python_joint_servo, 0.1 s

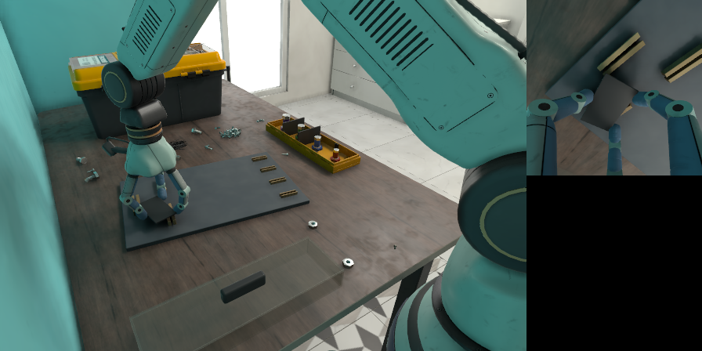R joints 8 31 93 2 45 105, 507 -71 36, 0 0 -100, -41 -91 0, 57, tips 0 -39 146, 29 18 146, -31 19 146. Torso joints 161. Base. Camera 91 358 453, 34 -78 -53, -92 -40 -1
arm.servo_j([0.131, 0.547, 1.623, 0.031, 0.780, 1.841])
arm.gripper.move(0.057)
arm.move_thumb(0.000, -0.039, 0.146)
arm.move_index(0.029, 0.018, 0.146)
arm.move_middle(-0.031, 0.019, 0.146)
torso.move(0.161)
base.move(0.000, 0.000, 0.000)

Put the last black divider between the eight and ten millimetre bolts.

arm.servo_j([0.132, 0.512, 1.614, 0.030, 0.825, 1.842])
arm.gripper.move(0.042)
arm.move_thumb(0.000, -0.031, 0.145)
arm.move_index(0.026, 0.013, 0.145)
arm.move_middle(-0.028, 0.014, 0.145)
